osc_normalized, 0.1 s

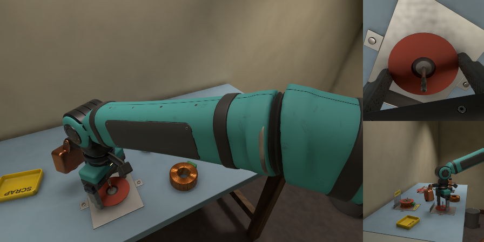R 543 274 24, 0 0 -100, -64 77 0, 95. Camera 146 277 506, 71 -40 -58, -49 -87 0

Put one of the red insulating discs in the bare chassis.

[-0.001, 0.000, -0.007, -0.002, 0.003, 0.000, -0.92]
